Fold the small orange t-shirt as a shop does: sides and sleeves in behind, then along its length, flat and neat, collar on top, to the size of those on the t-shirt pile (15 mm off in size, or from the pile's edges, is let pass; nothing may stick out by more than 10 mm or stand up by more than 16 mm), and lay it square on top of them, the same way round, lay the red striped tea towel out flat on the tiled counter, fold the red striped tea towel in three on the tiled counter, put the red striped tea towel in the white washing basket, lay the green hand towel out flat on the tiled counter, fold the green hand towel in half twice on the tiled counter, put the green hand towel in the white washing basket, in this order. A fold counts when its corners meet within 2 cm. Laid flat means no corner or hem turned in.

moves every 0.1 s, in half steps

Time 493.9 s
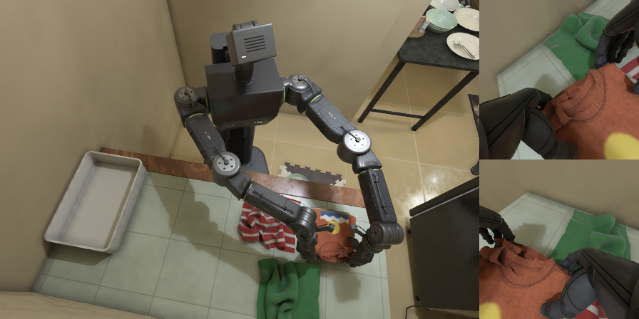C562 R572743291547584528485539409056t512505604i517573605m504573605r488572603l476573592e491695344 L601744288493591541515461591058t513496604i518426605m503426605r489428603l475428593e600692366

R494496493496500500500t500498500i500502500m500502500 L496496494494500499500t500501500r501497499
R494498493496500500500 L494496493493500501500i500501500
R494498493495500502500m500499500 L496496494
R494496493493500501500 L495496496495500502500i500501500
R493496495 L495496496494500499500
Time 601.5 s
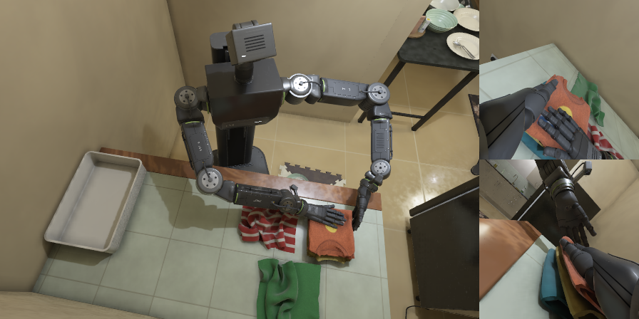C562 R588762322546588488585452478025t548587563i523620581m504629586r485622582l466603571e476718341 L600736323405522476469455584024t547413562i522380581m503372586r485378582l466397572e635700426

R497506501r499499501l501499500 Ll500499498
R497508501t499501500
R497512501 Ll501500500
Rt500500499l500500501 Ll500501501
R497512501 Ll500501501
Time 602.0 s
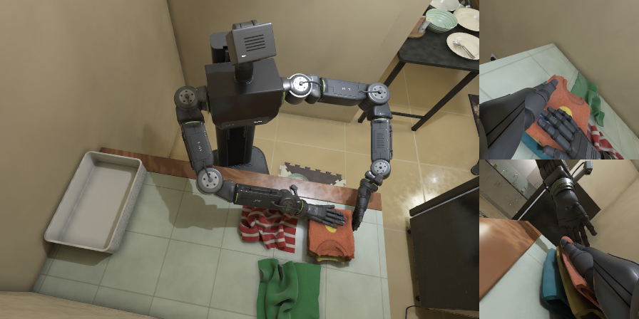C562 R588762322546588487585452478025t546588562i523621581m504629586r485622582l467603571e476718342 L600736323405522476469455584024t547413562i522380581m503372586r485378582l467396571e635700426

R497514501r500498501
Rm499498502
Rt500500501
R500514500t499500501i500497503l499499501
Rt500500501i500497504r500498502
R498514499
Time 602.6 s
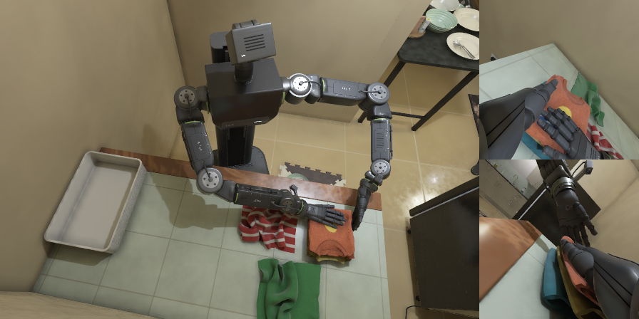C562 R588762322546588488585452478026t546587563i522621580m504629585r485622581l466603571e476718342 L600736323405522476469455584024t547413562i522380581m503372586r485378582l467397571e635700426

Rm500497503r500498503
hold
R498516499t499500500i501496504l500499501
hold
Rm500497503
Rt500500499
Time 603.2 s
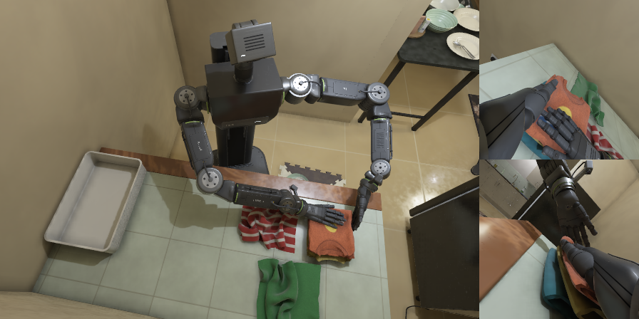C562 R588762322546588487585452478025t546587562i522621581m504629585r485622582l466603571e476718342 L600736323405522476469455584024t547413562i522380581m503372586r485378582l467397571e635700426

hold
Rm500497504
Rt500501500
Rt499501500l500499501
Rt500500501i500496505
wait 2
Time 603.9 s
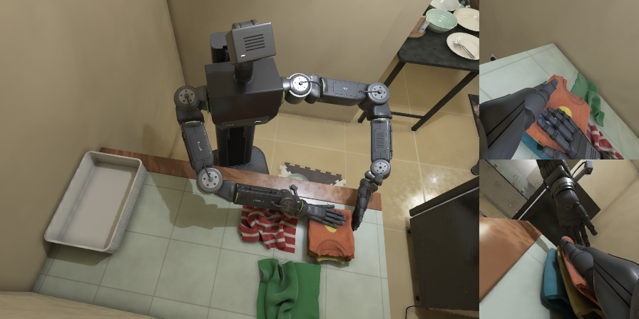C562 R588762322546588487585452478025t547587563i522621581m504629585r485622582l466603571e476719342 L600736323405522476469455584024t547413562i522380581m503372586r485378582l467397571e635700426

hold
R498496499
R498478499
R498460499t498501500i501496504r501499502
R497448501
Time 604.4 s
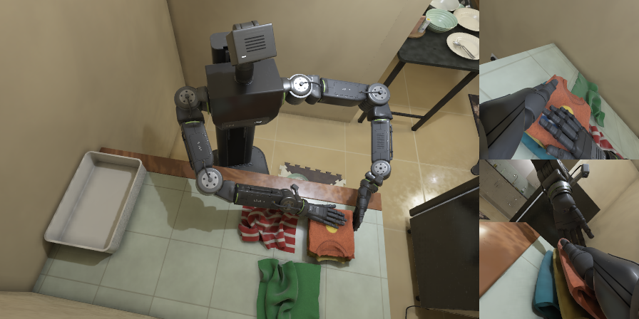C562 R588759322546588488585453478022t546587563i523617585m504626588r485621583l466602572e476716341 L600736322405522476469455584024t547413562i522380581m503372586r485378582l467397571e635700426

R488446503501502503500t501500500i500499500m500500499r500501500
R475450502501504503500t501500500i500503497m500502498r499502498l500501499
R453458497503506503500i500504496m500503497
R434464491502506505500
R417468491502506505500r500501498
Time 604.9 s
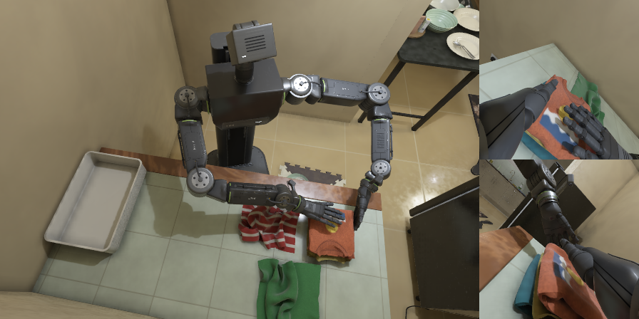C562 R580749321543589487585455474025t547587563i523620582m504629586r485622581l466603571e469710338 L600736323405522476469455584024t547413562i522380581m503372586r485378582l467397571e635700427

R407470493502506505500e419474485
R408474497502508505500r500499500e420476490
R413476500502508505500r500499501e424476494
R419480502502508505500e427474497
R420482503504506506500e435478500
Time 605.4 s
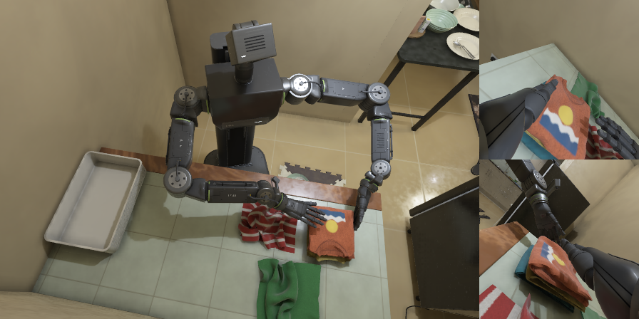C562 R562744320539591485585458469025t547587563i523620582m504629586r485622582l466603571e451706336 L600736323405522476469455584024t547413562i522380581m503372586r485378582l467397571e635700427

R421484506504506506500e436478503
R425484507502506505500
R429486509502506505500
R433488510502506505500
R437492510502504505500
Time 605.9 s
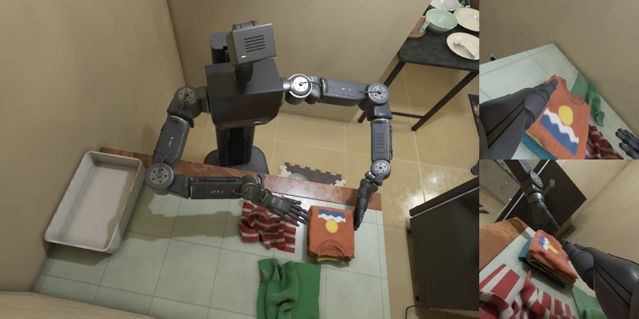C562 R548742321536592485585461464025t547587563i523620582m504629586r485622582l466603571e438703337 L600736323405522476469455584024t547413562i522380581m503372586r485378582l467397571e635700427

R446494509502504505500
R462496508
R481498505
hold
hold
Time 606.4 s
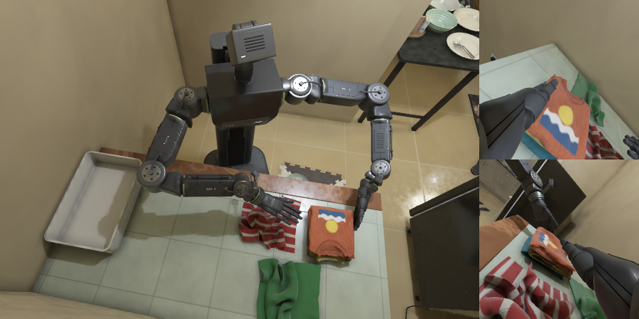C562 R541741322533593485585464462025t547587563i523620582m504629586r485622582l466603571e431701338 L600736323405522476469455584024t547413562i522380581m503372586r485378582l467397571e635700427

L509498499
L520498498
L529496497
L535496500
L535494504
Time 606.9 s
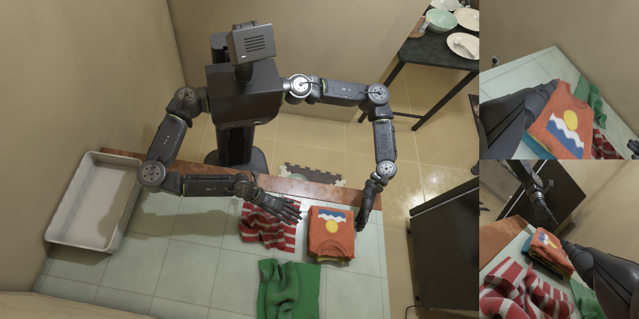C562 R541741322533593486585464463025t547587563i523620582m504629586r485622582l466603571e431701338 L606736322405522476469455584024t547413562i522380581m503372586r485378582l467397571e635700426

L535492509
L534486517
L532482522
L526480526
L519482526
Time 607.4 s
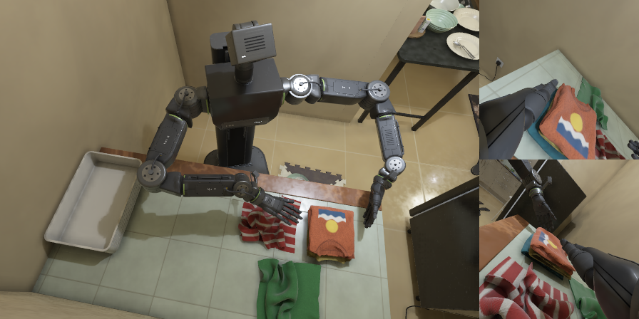C562 R541741322533593486585464463025t547587563i523620582m504629586r485622582l466603571e431701338 L612733325405522476469455584024t547413562i522380581m503372586r485378582l467397571e635699429

L512486518
hold
L500496504
hold
hold
R499504508501498503500 L494500498
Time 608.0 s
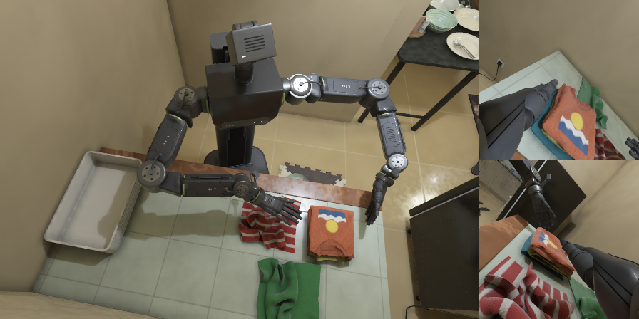C562 R541741322533593486585464463025t547587563i523620582m504629586r485622582l466603571e431701338 L614732327405522476469455584024t547413562i522380581m503372586r485378582l467397571e635698431

R498508514503498508500 L490504493
R498514519505496513500 L485506489
R499518522506496516500 L483508488
R499520522506494516500 L481508488
R501522522507494518500e527478492 L481508489
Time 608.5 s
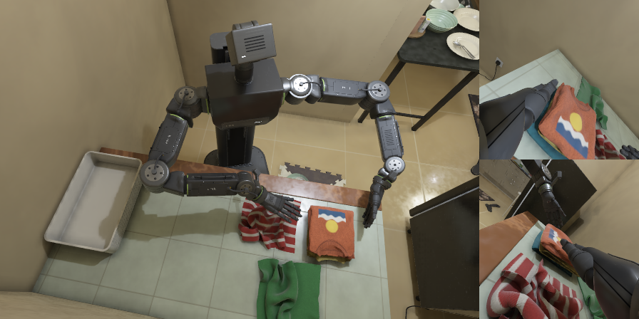C562 R541745326525596490590474464025t547587563i523620582m504629586r485622582l466603571e434699338 L612734325405522476469455584024t547413562i522380581m503372586r485378582l467397571e635699429

R503524519507494518500e530472491 L479508489501498498500
R502526516507494520500e534474491 L476506490
R503528514507494520500 L475506492
R502526510508494521500 L476502494500500500500
R504526506508494521500 L475502498
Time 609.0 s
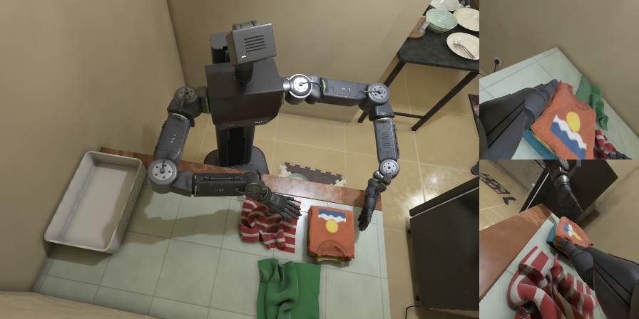C562 R542751329510599497594489467025t547587563i523620582m504629586r485622582l466603571e441694336 L607735323406522476468455583024t547413562i522380581m503372586r485378582l467397571e635700427

R506526501507494520500 L474500500
R510526498505494519500 L476500501
R515524496506496518500 L475500502
R516522494504496515500 L478500501
R516518494503496512500 L480500502
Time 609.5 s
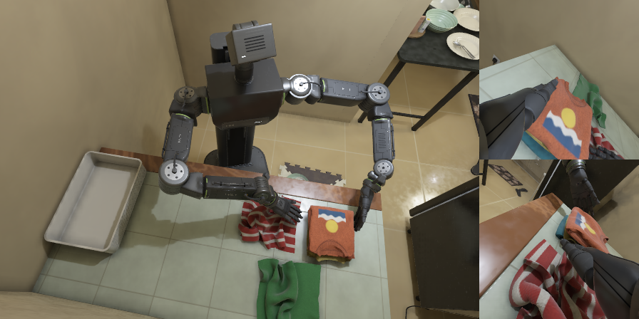C562 R544756328497600501596504471025t547587563i523620582m504629586r485622582l466603571e450693335 L602736323406522476468455583024t547413562i522380581m503372586r485378582l467397571e635700427

R511510496502498510500 L486498503
R504504500
hold
L497498503
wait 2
R499498502
R502498501
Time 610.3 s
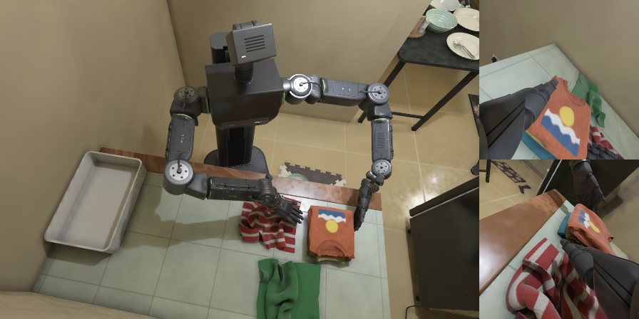C562 R545758327493600502595507471025t547587563i523620582m504629586r485622582l466603571e453693335 L601736323406522476468455583024t547413562i522380581m503372586r485378582l467397571e635700427

R504500502
R506500502
R506500502
R506498502
R506498501
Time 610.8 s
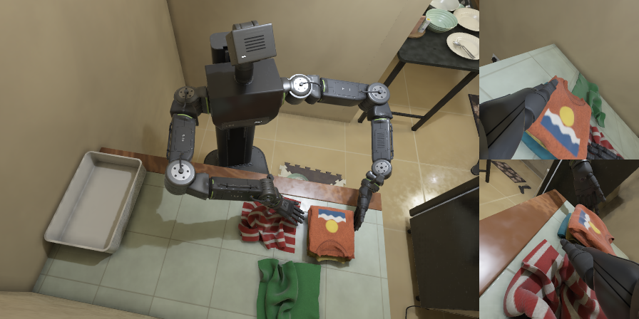C562 R547758327493600502595507471025t547587563i523620582m504629586r485622582l466603571e455693335 L601736323406522476468455583024t547413562i522380581m503372586r485378582l467397571e635700427

R506498501
R507500503
R507500503
R507498503
R506498502
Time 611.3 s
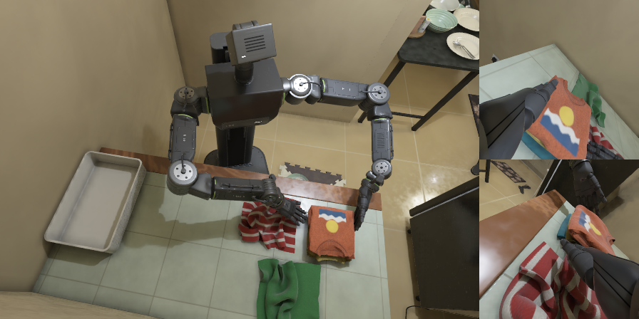C562 R549758327493600502595507471025t547587563i523620582m504629586r485622582l466603571e457693335 L601736323406522476468455583024t547413562i522380581m503372586r485378582l467397571e635700427

R506498502499498497500
R506500502e506496501
R506500502
R506498502500500500500
R506498502m500501498
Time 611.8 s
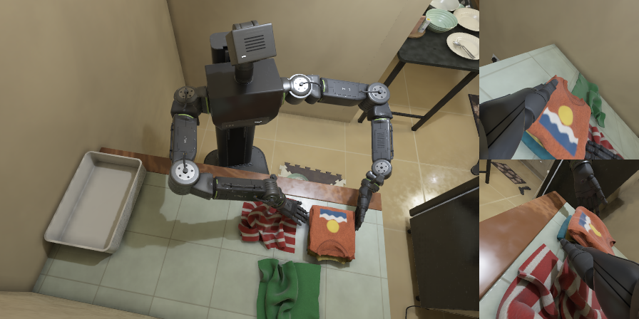C562 R550758328494600502596506472024t547587563i523620582m504628587r485622582l466603571e458693335 L601736323406522476468455583024t547413562i522380581m503372586r485378582l467397571e635700427

hold
Ll500501501
Rm500503497
hold
Ll500501502
hold
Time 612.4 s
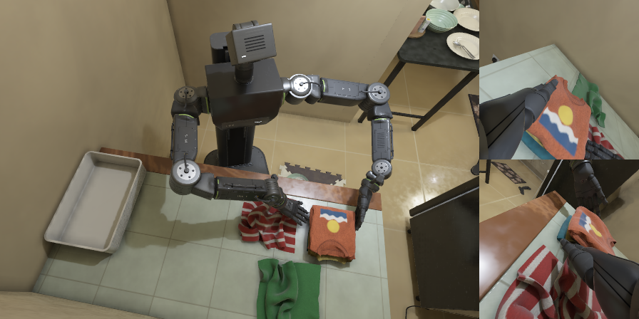C562 R551758328494600502596507472024t547587563i523620582m503628587r485622582l466603571e459693335 L601736323406522476468455583024t547413562i522380581m503372586r485378582l467396571e635700427

R497498503m500503497 L497498501
R492498503 L502498501l499500500
R489498504m500503496 L504498502
R487496505m501500499 L506496501
R485496504m501501498 L508496501l500500499
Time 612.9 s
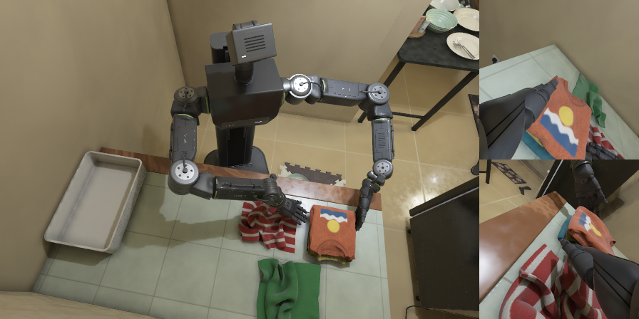C562 R550758328494600502596506472025t547587563i523620582m504629586r485622582l466603571e457693335 L602736323406522476468455583024t547413562i522380581m503372586r485378582l466396571e635700427

R485496504m500500499 L509494499
R486496503m500499500 L509494499
R488494503m500501498 L507494499
R488494502m500499500 L507494499l500499498
R490494502m500503496 L507494499
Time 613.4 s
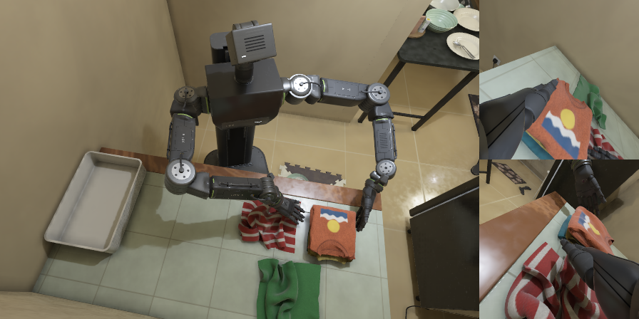C562 R547757328494600502596506472023t547587563i523620582m504625591r485622582l466603571e455692335 L605735322405522476468455583024t547413562i522380581m503372586r485378582l467398574e635700426

R491494501 L507492499499500497500
R494492499499500497500 L504490500499502493500
R495488496498500495500 L505488498496504489500
R498486495499500493500 L505486498494506484500
R499482491497500492500 L504482495492506483500l500498498
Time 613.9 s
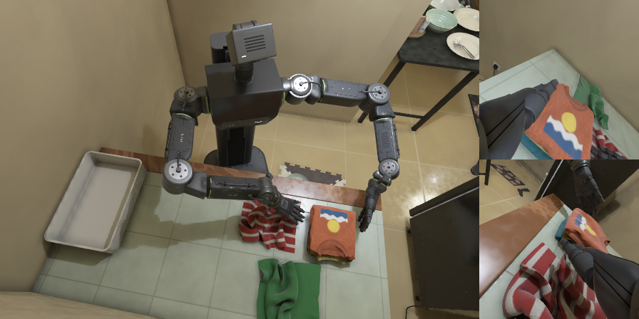C562 R547755328496600501596504472023t547587563i523620582m504626589r485622582l466603571e453692335 L606733322406527477468458585024t547413562i522380581m503372586r485378582l467398574e635700426

R500480489498500490500 L505480493493506482500
R500476485498500490500 L503478493493506482500l500498498
R501476483498500490500 L503476493493506482500l500499498
R502474479497500492500 L501476492493506482500l499499498
R505472478497500492500 L502474490491506481500
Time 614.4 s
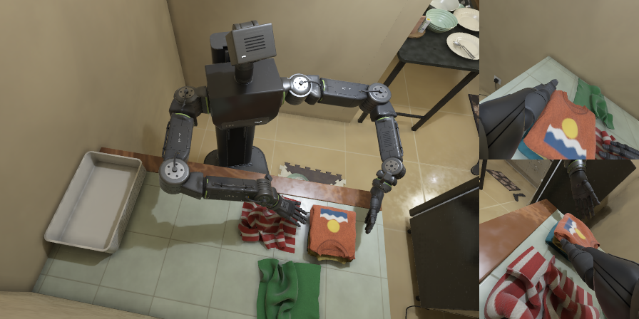C562 R548750323503600499596497472023t547587563i523620582m504626589r485622582l466603571e451691335 L608729320410539480466468589024t547413562i522380581m503372586r485378582l467397573e635699425

R505472478498502490500 L500474489492506479500l500499498
R504474476498502490500 L500476489492506479500
R504476476498500490500 L498478490492508479500
R504478476496500489500 L498480490492508479500
R506482476496500489500 L496484489492508479500l499499498
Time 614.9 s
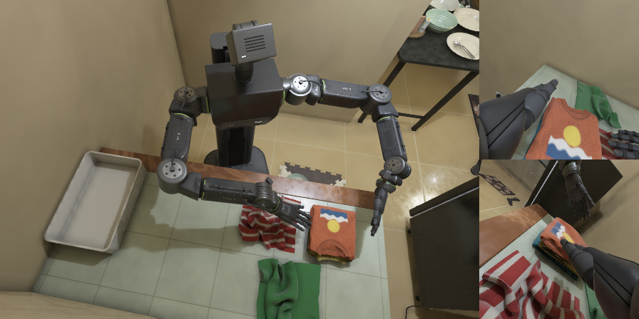C562 R549745318510599497595490472023t547587563i523620582m504626589r485622582l466603571e449691335 L608725317416551482467479592024t547413562i522380581m503372586r485378582l467398573e634698422

R505488478498500490500 L494486489492508479500
R505492478498500490500 L493492491489508474500
R504496480498500490500e500506500 L491496490486510468500l500498498
R505496478496500489500 L489500489483512462500e500492485
R505498478496500489500 L488504488482514460500
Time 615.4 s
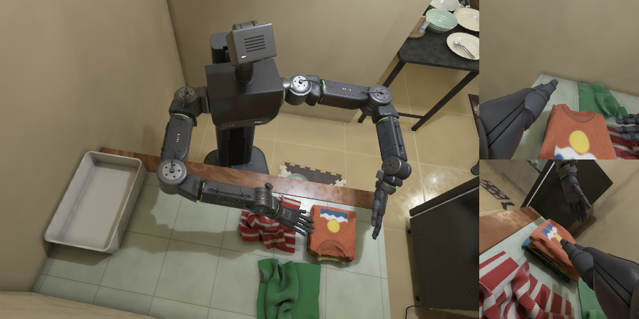C562 R551744313517598495594483472023t547587563i523620582m504626589r485622582l466603571e449692335 L608725314427566482471494596024t547413562i522380581m503372586r485378582l467397572e634697420

R503498477497500492500 L486508487483514458500l500499498
R503500477497502492500 L484514487483514458500l500499498
R505500478498500490500 L485518485483514458500
R506500476496500489500 L485520485483514458500l499499498
R505498478496500489500 L483522484485514459500
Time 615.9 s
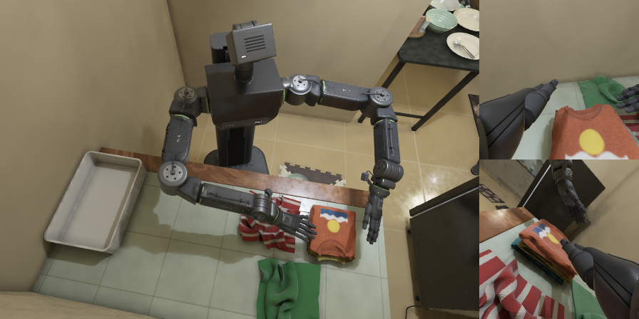C562 R553744308522597494593477472023t547587563i523620582m504626589r485622582l466603571e449695335 L606729311446582480481512598024t547413562i522380581m503372586r485378582l467398573e634697418

R505498478497500492500 L482524486485514459500
R504500480497500492500 L482524486484514461500
R506498481498500490500 L484526487482514460500l500498498
R506498485498500490500 L483526488482514460500
R506498487498502490500 L483526488484514461500
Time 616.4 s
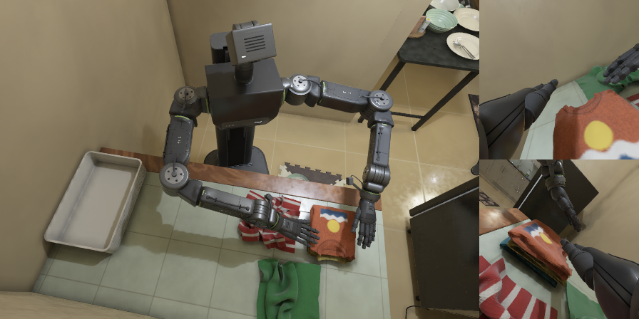C562 R555744303529595492591470473023t547587563i523620582m504626589r485622582l466603571e450698335 L604735307473592473499528596024t547413562i522380581m503372586r485378582l466397572e633698415

R507500490497500492500 L482526490483514462500l500499498
R507500490497500492500 L484526491485514463500
R508500492497500492500 L485524494486512468500
R509500495 L485522494489508474500l500499499
R509502499 L487520494494504484500
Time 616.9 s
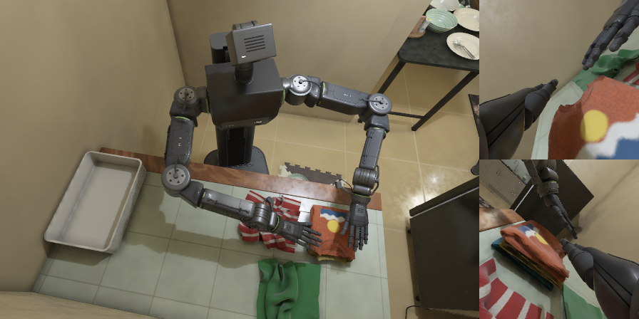C562 R557744301534594490590465473023t547587563i523620582m504626589r485622582l466603571e451700335 L602740305491594466514535593024t547413562i522380581m503372586r485378582l467397573e633699412

R509504499499500497500 L489520495497502492500
R507506499 L490522498l500499498
R507508499 L490520498e497502488
R506510501 L490520498
R506512501 L490518498l500499499
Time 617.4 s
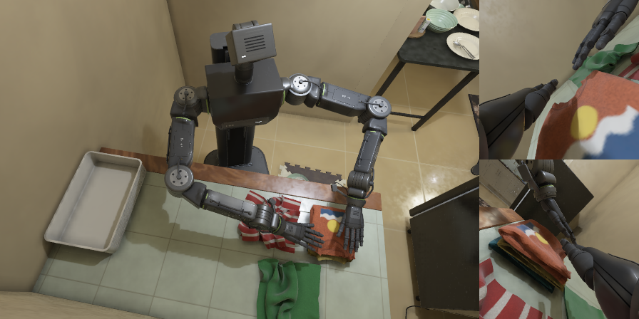C562 R559746300535593490589464473023t547587563i523620582m504626589r485622582l466603571e453702335 L600746304494593465516536592024t547413562i522380581m503372586r485378582l467397573e632701410

R506514501 L490518498l499499498
R506516502 L489518500l499499499
R506516502 L491518501l499499499
R506516502 L491516501l500499499
R506514502 L491516501l500499498
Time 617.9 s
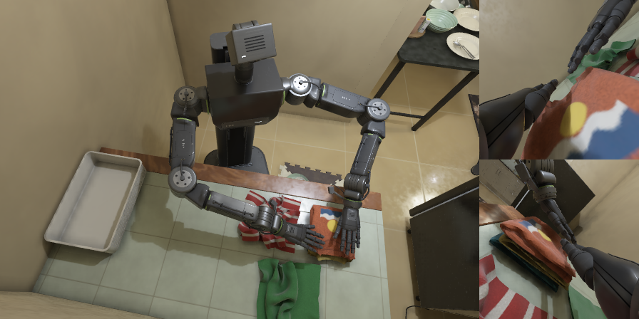C562 R561750300535593490589464473023t547587563i523620582m504626589r485622582l466603571e455704335 L598750303494593465516536592024t547413562i522380581m503372586r485378582l466396571e632702409

R506512502 L491516501
R503510503 L491512501
Ll500499499
hold
Ll500499499
Ll500499498
